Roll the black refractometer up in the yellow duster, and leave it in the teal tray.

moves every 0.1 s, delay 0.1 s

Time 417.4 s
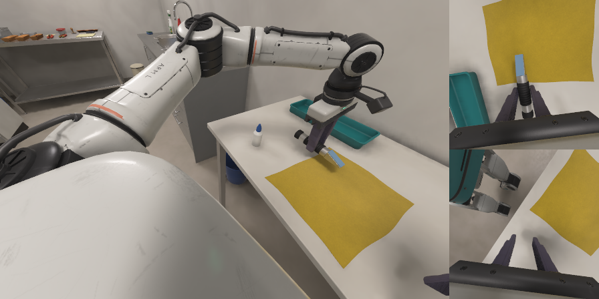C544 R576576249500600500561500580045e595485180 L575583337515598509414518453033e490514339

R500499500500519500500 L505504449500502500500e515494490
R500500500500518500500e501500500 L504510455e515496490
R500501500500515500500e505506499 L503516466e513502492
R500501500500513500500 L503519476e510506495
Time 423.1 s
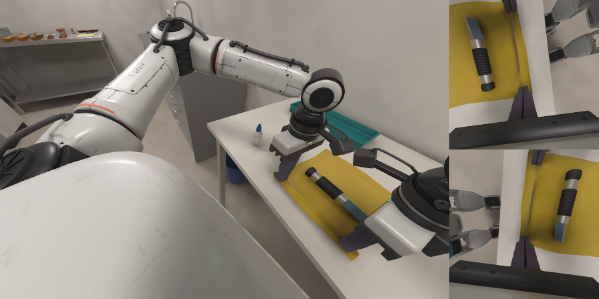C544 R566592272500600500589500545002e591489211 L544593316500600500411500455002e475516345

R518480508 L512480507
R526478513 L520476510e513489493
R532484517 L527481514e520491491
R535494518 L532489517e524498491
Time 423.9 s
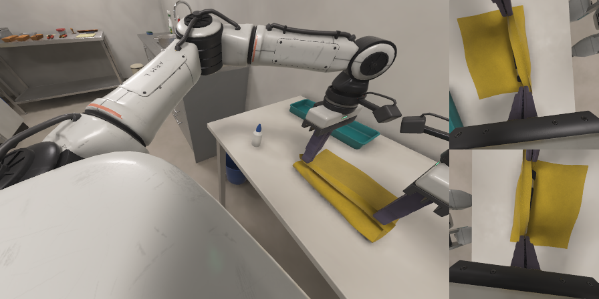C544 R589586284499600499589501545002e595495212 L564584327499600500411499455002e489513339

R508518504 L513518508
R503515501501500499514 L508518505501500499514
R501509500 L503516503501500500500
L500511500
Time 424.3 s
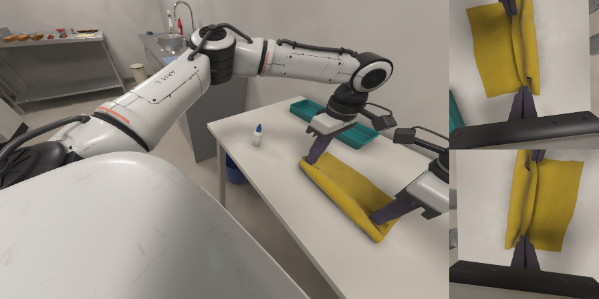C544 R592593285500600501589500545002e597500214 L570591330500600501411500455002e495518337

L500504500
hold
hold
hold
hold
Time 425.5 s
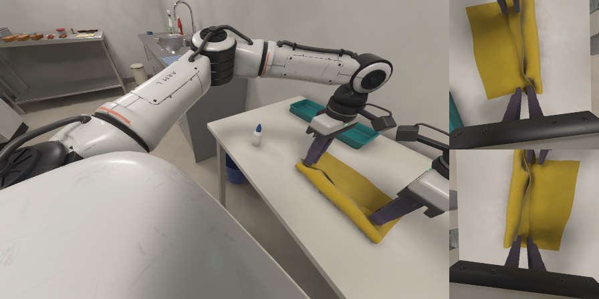C544 R592590285501600502590499543016e596499214 L570590330500600500411500455016e495518337

R497482506510510497500e494481485 L498472513498499497500e489488503
R496489508512513496503 L497471521497500495540e483492506
R495495510513513496500 L495472528496500492540e479494509
R494499510513513496500e494489492 L494473530495499491540
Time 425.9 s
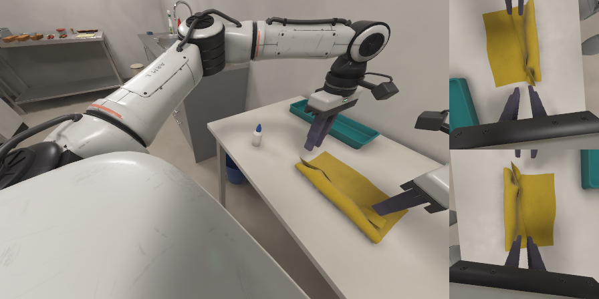C544 R591583288508598518596487527016e594491207 L569577337507600497411505454035e490514338

R494500510512513496500e495492495 L495474531496499492540
R494500510512513496500e498495497 L495476528496500493540
R494500510513513496500e500499499 L496482521497500494540
R494499510514513496500e497498502 L498489514498499496540
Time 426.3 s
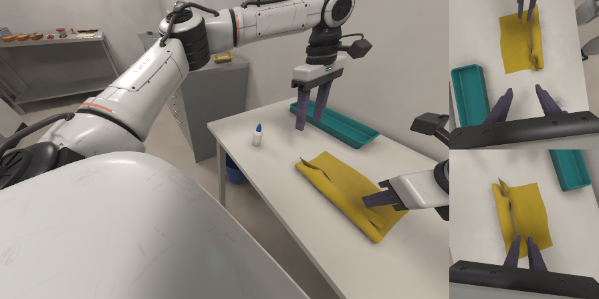C544 R588583293519592533597478504019e592487205 L566566350519598490413512453073e481512342

R494500509513514496500e498500505 L499495507499499498540
R495499509513514496503e497501509 L500498502500500499532
R495499509513514496500e492498513
R495499509513513496504
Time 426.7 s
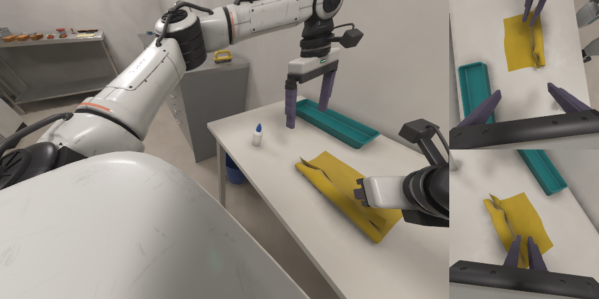C544 R586582297533582546594474479019e591487207 L566564352522597489413514452128e479512342

R495499509513513496500
R495499508513514496500
R495498508514514496500
R494498508514513496500
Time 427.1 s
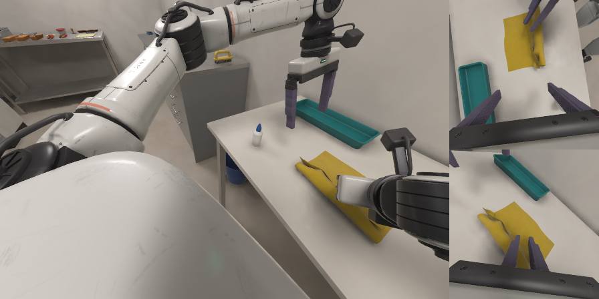C544 R584582301548570553586474456023e586487216 L566564352522597489413514453128e479512342

R494499507513513496500
R495499507513513496503
R495498507513513496500e479510529
R495498506513514496500
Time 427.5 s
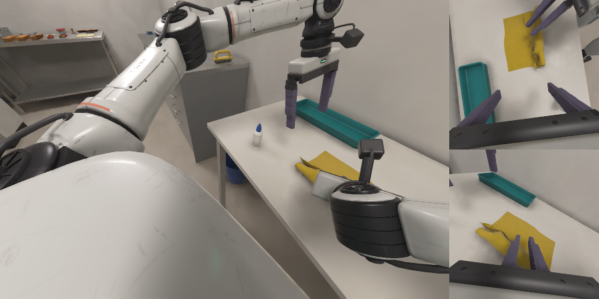C544 R581581304563556554573480435023e580492228 L566564352522597489413514453128e479512342

R495498506513514496500e481519528
R494499506512512496500e492526523
R497499504507507497500e504526513
Re513521503
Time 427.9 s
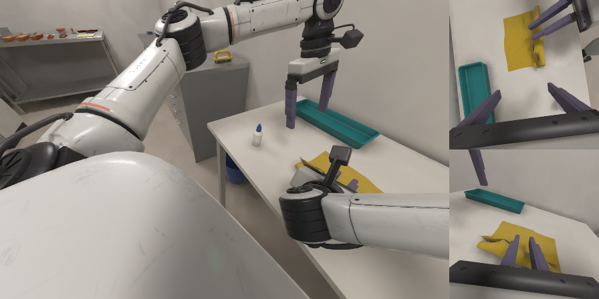C544 R579580307576542550559490420026e573500240 L566564352522597489413514452128e479512342

R501500500501501500500e513517500
R498500501505504499500e501517507
R496499504509509497500
R495499504509510496500
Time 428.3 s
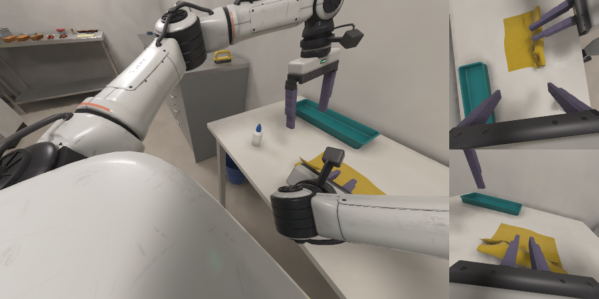C544 R578580307579538548554494416026e577508242 L566564352522597489413514453128e479512343

R496499503507508497500
R498499501505504498500
hold
hold
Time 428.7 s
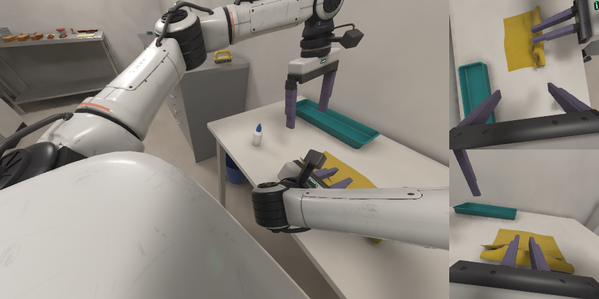C544 R577580308585531543545500411026e571514247 L566564352522597489413514452128e479512342

R501507501
R502514501e504514502
R501514501e506518502
R501510500e505514501
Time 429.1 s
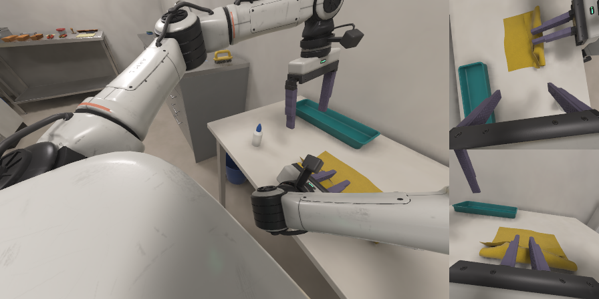C544 R577583308585531543545500411026e571517248 L566564352522597489413514452128e479512342

R504506502e505507499
R507506503
R510506505
R511507506
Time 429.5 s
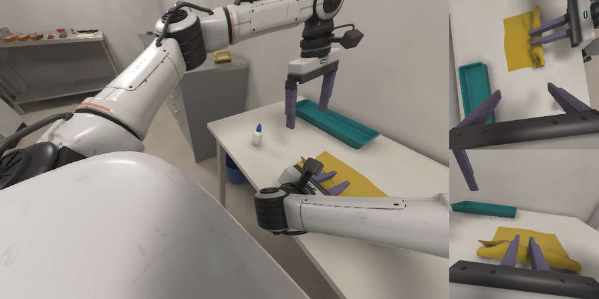C544 R580585310585529543545501411026e573521248 L566564352522597489413514453128e479512343

R512507506
R513507506
R514507507
R514509507
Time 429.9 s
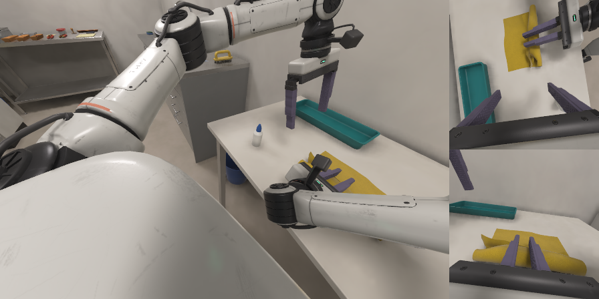C544 R585586313585529543545501411026e575521247 L566564352522597489413514453128e480512343

R515510507
R514510507
R513510507
R514511507
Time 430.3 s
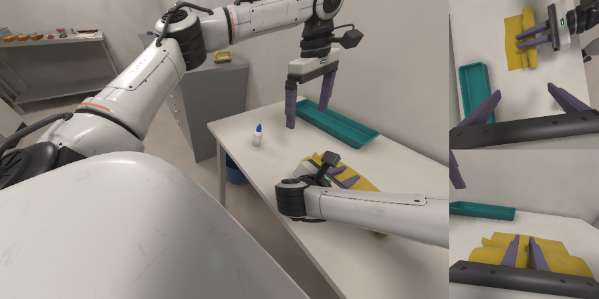C544 R592587316585530543545501411026e578522246 L566564352522597489413514453128e480512343

R515512507
R515512507
R514513507
R514513507
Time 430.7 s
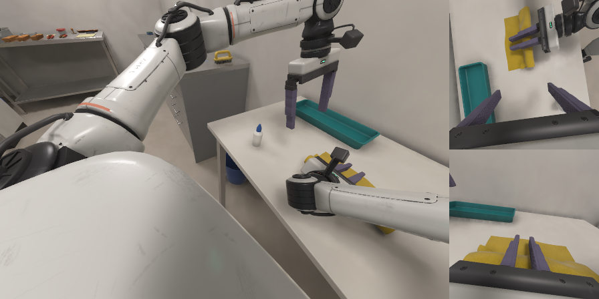C544 R599588319585530543545501411026e580522245 L566564352522597489413514453128e480512343

R514514507
R514514507
R513513507
R514513507e498505502
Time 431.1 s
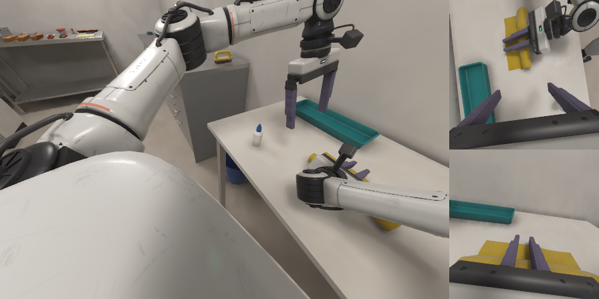C544 R605589323585531543545500411026e581523244 L566564352522597489413514453128e480512343

R514513507e499508502
R512511507e499508502
R506502503
R499494499
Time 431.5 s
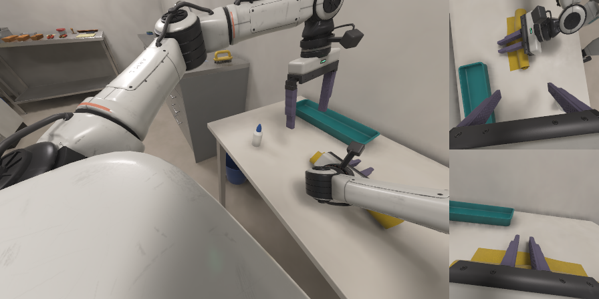C544 R611591325584532543545501411026e582524243 L566564352522597489413514453128e480512343

R488485494500500498500
R477479489
R468480483
R463485481
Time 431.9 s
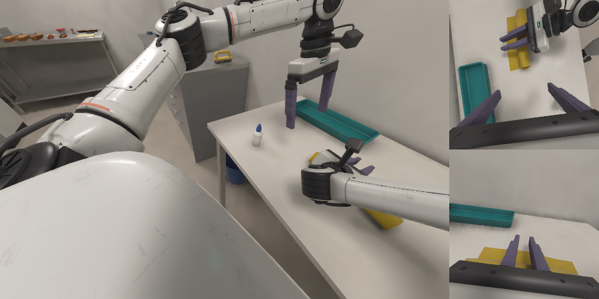C544 R603584322584531543546500411026e581520242 L566564352522597489413514452128e479512343

R468489484
R478492489
R489497494
R497500498
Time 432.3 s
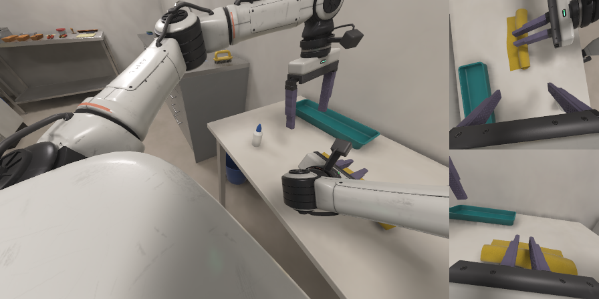C544 R591580315585531544546500411026e579516243 L566564352522597489413514453128e479512343

hold
hold
R502507501
R504514502e497507504
R503515502
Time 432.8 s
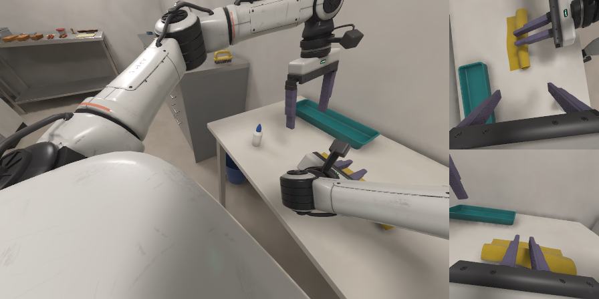C544 R591581315585531543545500411026e579517244 L566564352522597489413514453128e479512343

R501511501
R504507502
R507508503
R510509505
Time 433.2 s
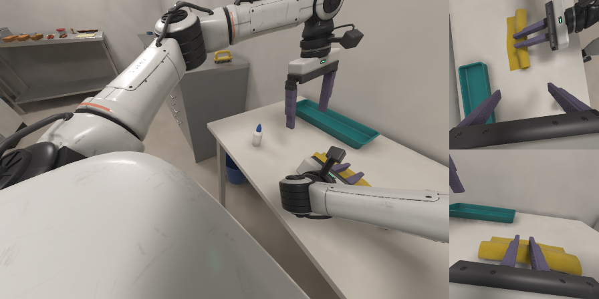C544 R593585317585530543545500411026e578519245 L566564352522597489413514453128e479512343

R512510506
R514511507
R513512507
R512511506
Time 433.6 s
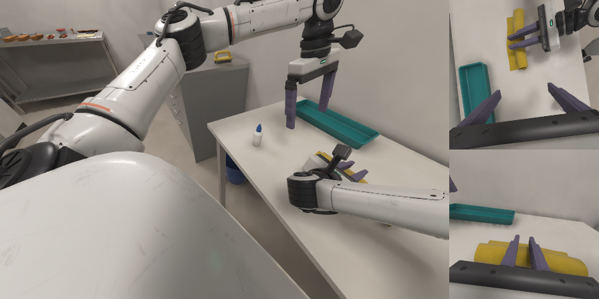C544 R599586319585529543545500411026e579520244 L566564352522597489413514453128e480512343

R512511506
R514512507
R515513507
R514513507
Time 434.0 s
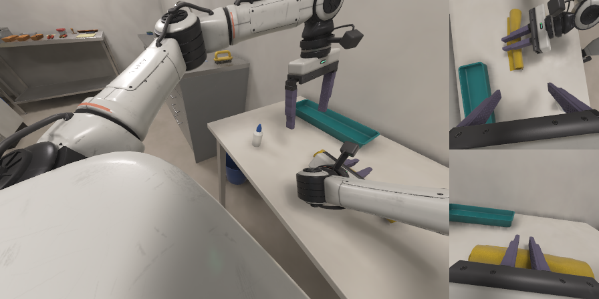C544 R605586323585530543545501411026e581522243 L566564352522597489413514453128e480512343

R513513506
R513513506
R514513507
R514512507
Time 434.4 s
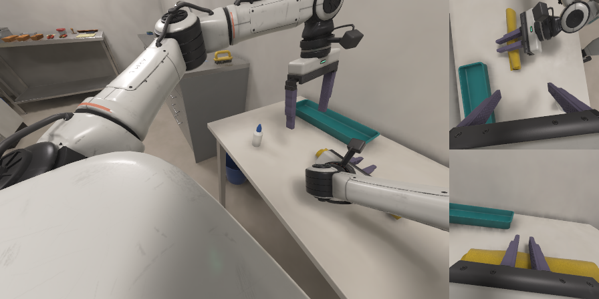C544 R611588326585530543545500411026e582523243 L566564352522597489413514453128e480512343

R514513506e499507502
R515513507
R513512507
R512511506
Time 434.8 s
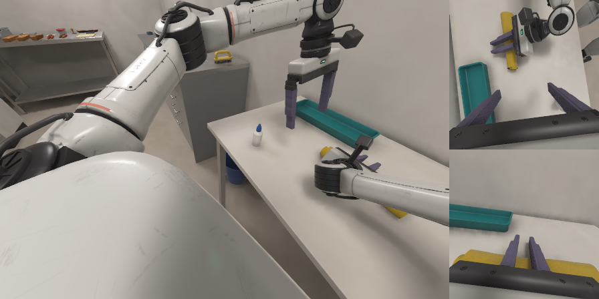C544 R618589329585531543545500411026e582525243 L566564352522597489413514452128e479512343

R513511506
R514511507
R512509507
R506501503
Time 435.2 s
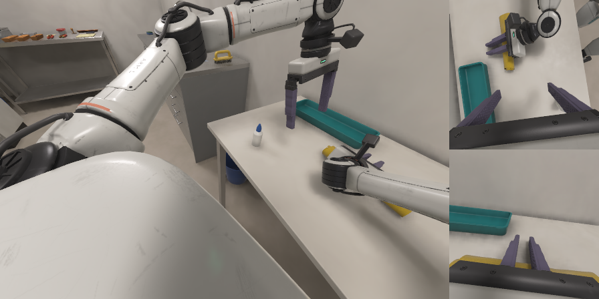C544 R624591332584532543545501411026e583527243 L566564352522597489413514453128e479512343

R499493499
R488484494
R478478488
R468481483e496477498
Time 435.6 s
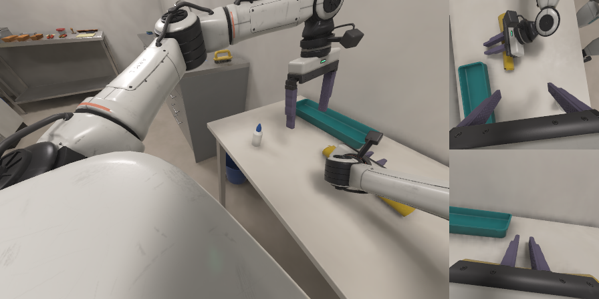C544 R623588332584532543546500411026e583525242 L566564352522597489413514452128e479512342

R463485481
R468489484
R478493488
R489497494
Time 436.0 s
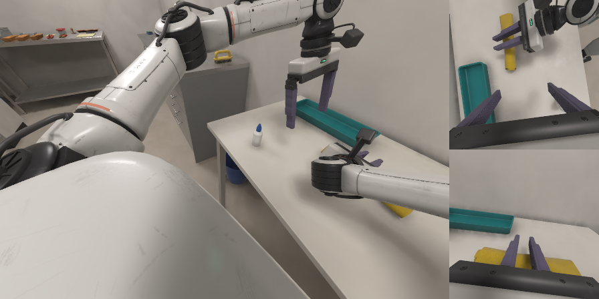C544 R609581324584531544546500411026e582517241 L566564352522597489413514453128e480512342

hold
hold
hold
hold
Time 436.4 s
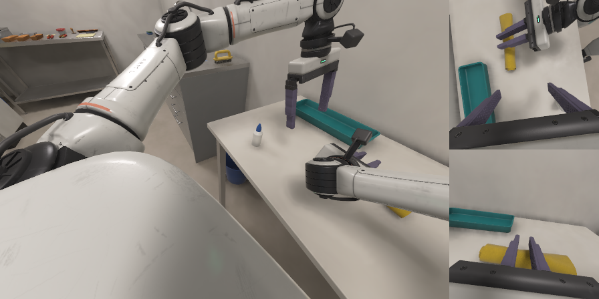C544 R606580323585531543545500411026e581516241 L566564352522597489413514453128e479512342

R499494494 L500500500500500500496
R499486487
R501479477500500501500
R505476467499500502500 L500501499
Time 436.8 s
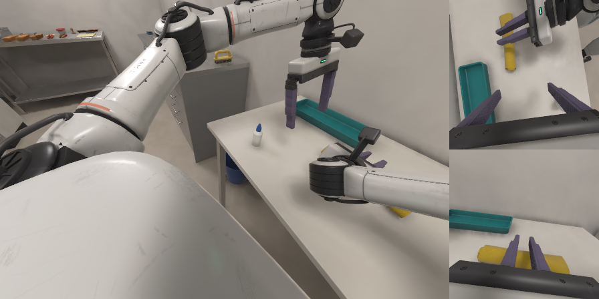C544 R605576319585531543546500411026e583513239 L566564352522597489413514453126e479512342

R512477460498500503500e519471466 L498503495501499501500
R518481456498501504500e521473459 L495506488502498502482
R521485453497501504500e523478452 L491510479504496503500
R523487452497500505500e522481446 L488514472505494504482
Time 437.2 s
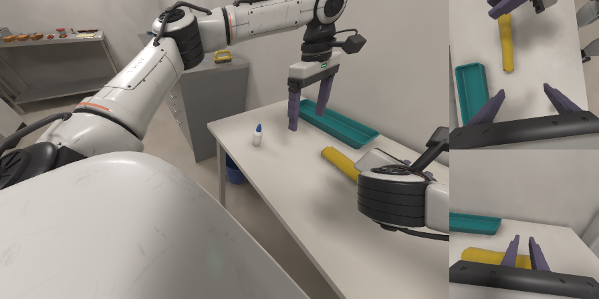C544 R611566301583536543546500411026e591501224 L564566348520598492414514451106e478512343

R525487451497501505500e519483442 L486515467505493504500
R524487451497501505500e516488438 L485516465505493505481
R523488453497500505500e512493435 L485516467505494505500
R522489455497500505500 L487515469505494505496
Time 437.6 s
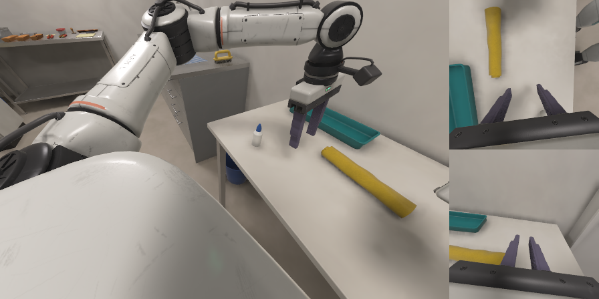C544 R621560279580544541546500411026e600494198 L558573334514599502419513443069e474510343

R518491463497501504500e509510445 L490511476503495504500
R514493473498501503500e507514459 L493507485502497502500
R508496485 L496504493
hold
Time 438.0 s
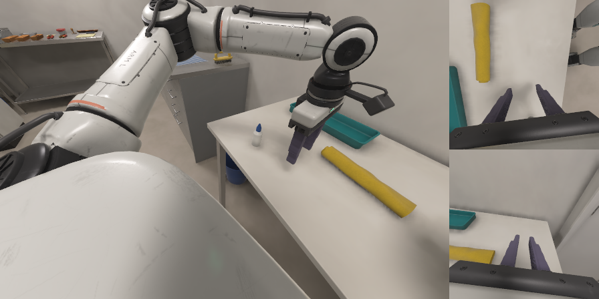C544 R628557265577550540546500411026e603497174 L554577325510599508422513439065e475508342

hold
hold
hold
hold
B504500495
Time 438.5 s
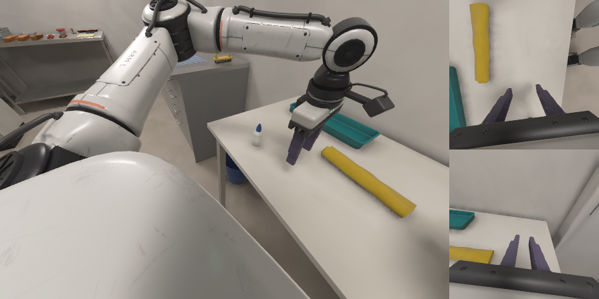C544 R628556264577550539545500411026e603497172 L554577325510599508422512439065e476508342

B514500481
R502501500 B528499464
R503502500 L503501500 B540498449
B546498442
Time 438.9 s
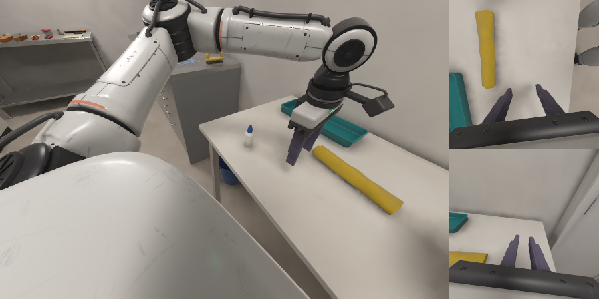C544 R629556264578549539545500411026e604498172 L554577325510599508422513439065e476508342

R501501499 B544498444
B537498453
B525499468
R498499500 B510500486
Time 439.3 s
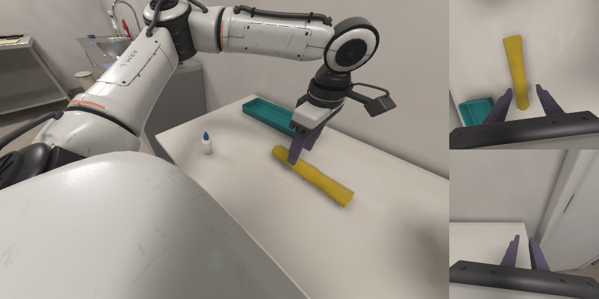C544 R629557264577550539545500411026e603498171 L554577325509599508422512439065e476508342

R497498501500500500500 L497499501
L497499500
hold
hold
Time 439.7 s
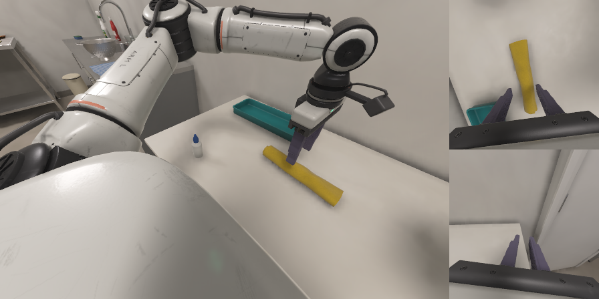C544 R628556264577550539545500411026e603498172 L554577325510599508422512439065e476508342

hold
hold
L499509499
L499519498500499500500
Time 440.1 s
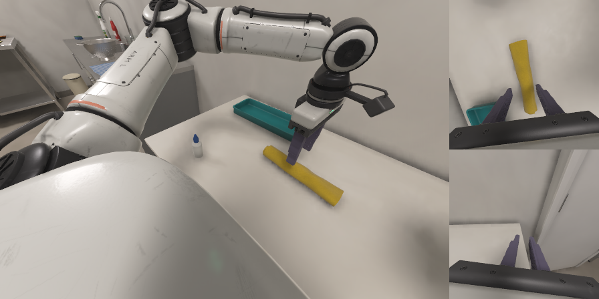C544 R628556264577550539545500411026e603498172 L554577325510599508422513439065e476508342

L500528499
L501531500499499500460
L501526501499499500460
L501518502500500500460
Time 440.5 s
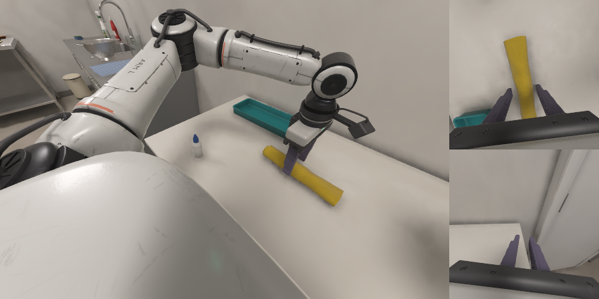C544 R628556264577550539545500411026e603498172 L554589324509599507423512438065e477513343

L501510501
hold
L500500500500500500472
hold
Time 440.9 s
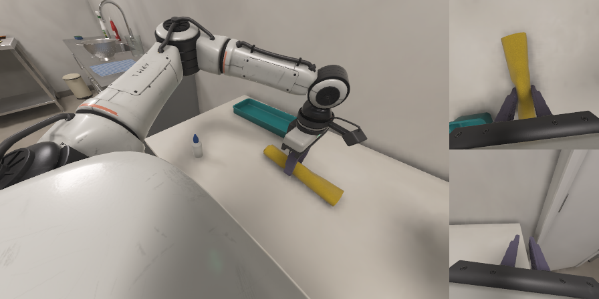C544 R628556264577550539545500411026e603498172 L554593325509599507423512438036e478515344

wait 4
L500495500e500494498
L500488501
L500476504
L499468509
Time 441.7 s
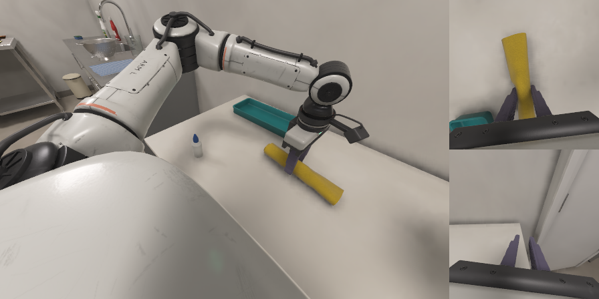C544 R628556264577550539545500411026e603497172 L554590325509599507423512438036e477513343

L499466519
L499471528500499500500
L498481536501498499500e490495501
L497491543501498499500e491499502
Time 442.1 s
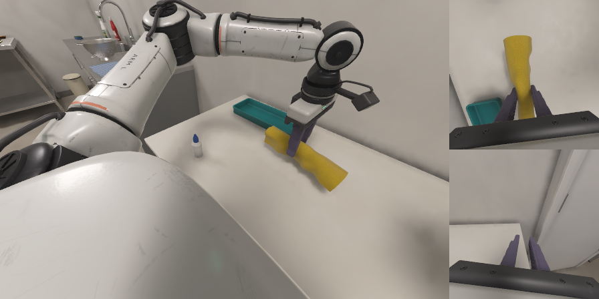C544 R628556264577550539545500411026e603497172 L554577333509599507423512437036e474510343

L497497548501498499500
L497500549501498499500
L497501549502497499500
L497501550502497499500
